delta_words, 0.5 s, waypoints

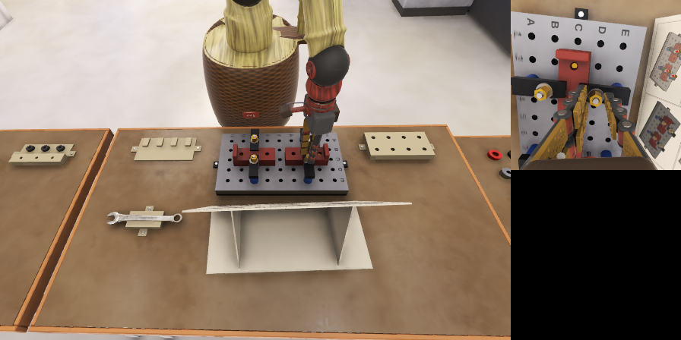R 133 599 490, 0 100 0, 13 0 -99, 24. Base. Camera 709, -3 81 59, 100 4 0

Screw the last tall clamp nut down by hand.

R down 1 tipaway 0 close 12
